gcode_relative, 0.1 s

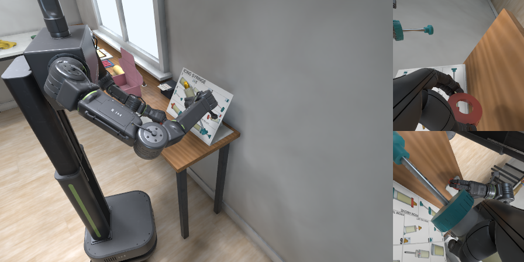R 529 -41 1129, 46 82 -34, -84 28 -47, 0, tips 13 31 101, 17 47 103, 4 35 98, -11 41 100, -23 54 91. L 381 66 950, 43 26 -86, -74 65 -17, 46, tips 12 -9 104, 20 -67 105, 5 -68 105, -9 -35 47, -18 -35 43. Base. Camera 283 -918 1725, 21 74 -64, 96 -27 0

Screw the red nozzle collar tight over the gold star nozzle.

T2 G91 G1 X7.5 Y5.0 Z12.9 A-6.6 B0.7 C2.3 S31.3
